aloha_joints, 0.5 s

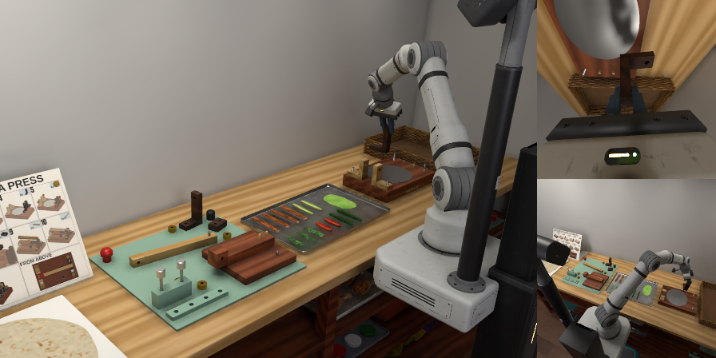R joints 34 42 77 -27 48 64, 598 -446 191, 3 -42 -91, 99 14 -3, 18. Torso joints 560. Base. Camera -616 1355 890, 66 -64 -40, -69 -73 4
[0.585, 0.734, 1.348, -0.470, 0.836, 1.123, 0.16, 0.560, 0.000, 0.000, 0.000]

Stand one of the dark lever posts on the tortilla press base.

[0.689, 0.781, 1.300, -0.557, 0.801, 1.222, 0.00, 0.560, 0.000, 0.000, 0.000]
